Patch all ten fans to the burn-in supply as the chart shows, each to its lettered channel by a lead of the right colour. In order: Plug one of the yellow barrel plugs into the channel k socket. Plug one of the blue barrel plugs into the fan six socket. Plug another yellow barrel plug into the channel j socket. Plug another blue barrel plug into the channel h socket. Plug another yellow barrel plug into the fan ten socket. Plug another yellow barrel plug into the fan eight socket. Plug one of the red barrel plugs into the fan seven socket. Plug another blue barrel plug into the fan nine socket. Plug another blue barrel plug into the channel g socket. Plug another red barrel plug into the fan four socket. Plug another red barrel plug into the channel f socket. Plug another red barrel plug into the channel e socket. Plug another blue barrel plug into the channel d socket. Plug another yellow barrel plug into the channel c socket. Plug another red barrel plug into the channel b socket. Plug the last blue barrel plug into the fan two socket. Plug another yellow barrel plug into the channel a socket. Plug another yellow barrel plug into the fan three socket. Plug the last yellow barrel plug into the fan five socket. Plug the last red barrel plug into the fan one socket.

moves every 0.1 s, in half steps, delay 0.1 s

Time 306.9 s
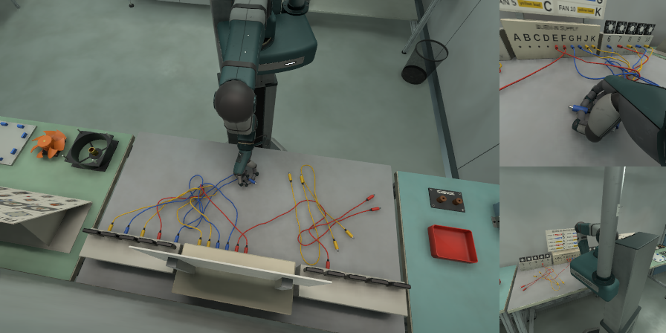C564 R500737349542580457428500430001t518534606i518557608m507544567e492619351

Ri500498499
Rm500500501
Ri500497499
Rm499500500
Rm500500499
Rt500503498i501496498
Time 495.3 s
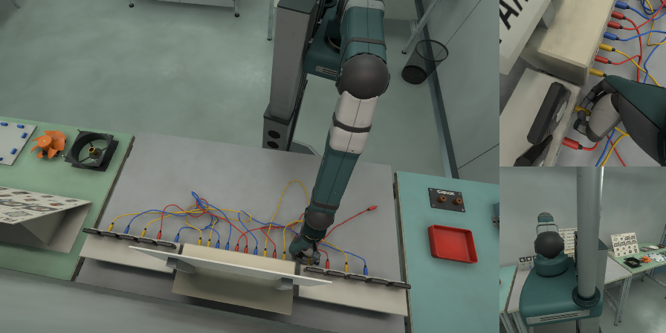C564 R548725271547570447425564517000t516535606i518556609m506545563e558599348

hold
Rt503512494i503488492
Rt501504498i501495498
Rt500499500i500501500
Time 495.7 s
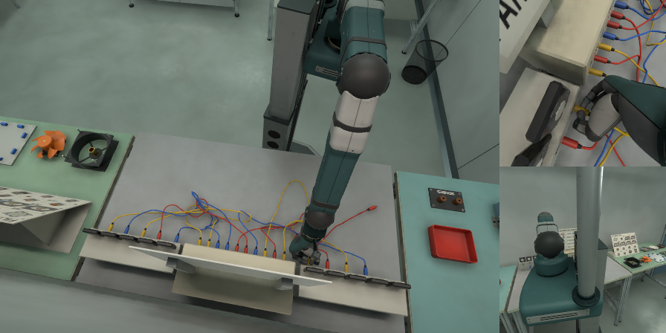C564 R548725272548570447425564517000t518535607i518556609m506545563e558599348

Rt499496500i499503500
Rt499494500i499505499
Rt499493501i499508498m500499505
Rt500498500m500498507
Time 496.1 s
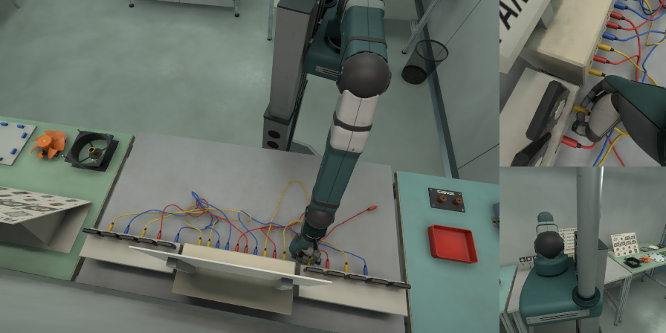C564 R548724272548570447425564517008t517530607i518562608m506545564e558598348

Ri500503500m500498508
R500500503i500499500m500500506
R495494511500502500500m500500504
R491486519
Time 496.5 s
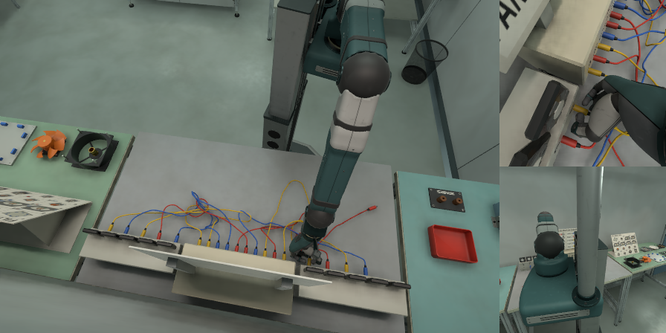C564 R548724273547570446425564518009t517530606i518564608m506543573e557597348

R490480524500502500500
R491480526500502500500m500500501
R495486521500502500500
R499490513
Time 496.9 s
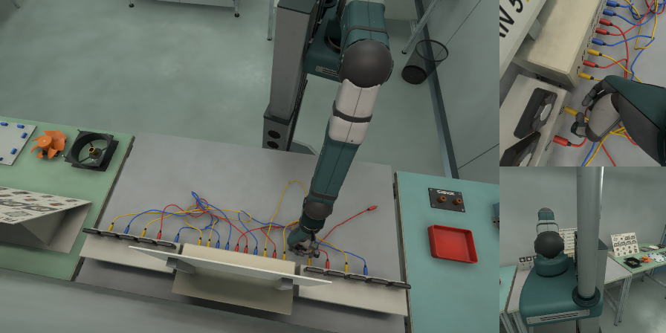C564 R546720278546570445425564519008t517530606i518564608m506543574e556592350

hold
hold
hold
R510498507500492503500
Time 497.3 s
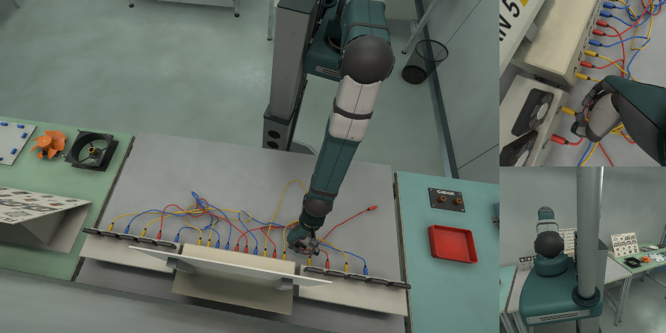C564 R546720279546570445426564519008t517530606i518564608m506543574e556591350

R522496517497480507500t500496500i499504500
R536494526496468512500
R549494534496458515500i500503500
R564496545495444521500
